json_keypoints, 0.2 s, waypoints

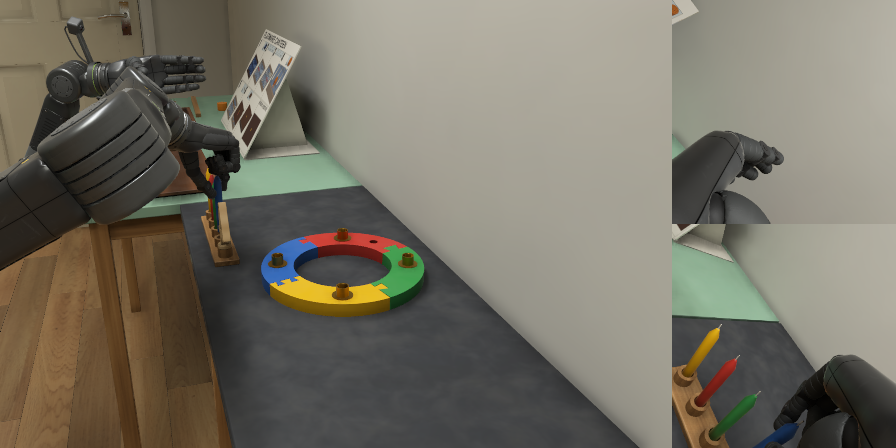R 559 -31 913, 21 9 -97, 89 38 23, 1, tips 15 35 124, 16 60 125, 7 44 67, -10 41 60, -22 40 54. L 569 203 1072, 29 -95 9, -96 -29 -1, 96, tips 15 12 123, 21 -106 124, 4 -106 125, -13 -107 122, -28 -104 102. Camera 244 -996 1255, 45 81 -38, 87 -49 0
{"right": {"points": [533.5, -41.4, 1029.3, 549.3, -34.8, 910.1, 568.4, -26.6, 915.0], "thumb": [15.2, 35.3, 123.6], "index": [15.7, 59.6, 124.6], "middle": [6.6, 43.9, 67.3], "ring": [-9.7, 40.9, 60.1], "little": [-21.6, 40.1, 54.3]}, "left": {"points": [533.5, 317.0, 1061.1, 513.1, 185.7, 1070.9, 624.0, 219.9, 1072.6], "thumb": [15.0, 12.0, 123.1], "index": [21.1, -105.6, 124.2], "middle": [4.0, -106.2, 125.3], "ring": [-12.6, -106.9, 121.5], "little": [-28.1, -104.4, 102.2]}}

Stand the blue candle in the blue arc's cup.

{"right": {"points": [562.7, -75.4, 1035.5, 579.2, -68.6, 916.4, 597.1, -61.0, 921.0], "thumb": [15.4, 40.3, 122.7], "index": [15.7, 55.6, 123.6], "middle": [6.5, 43.8, 67.1], "ring": [-9.7, 41.8, 58.4], "little": [-21.5, 40.6, 53.8]}, "left": {"points": [533.6, 316.4, 1061.3, 513.2, 185.0, 1071.0, 624.0, 219.1, 1072.9]}}
